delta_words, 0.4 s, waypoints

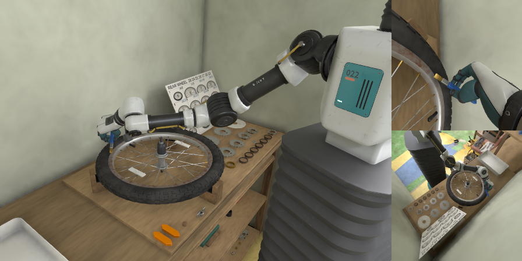R -321 546 988, -8 82 57, -99 0 -14, 8, tips 16 33 124, 25 56 125, 7 57 125, -10 43 56, -22 42 51. Base. Camera 1477, 2 45 89, 100 -4 0

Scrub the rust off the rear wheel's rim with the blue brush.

R left 5 down 15 near 15 ccw 4 close 8t502521492i497489496m499490495r500500500l501499501 B500500500
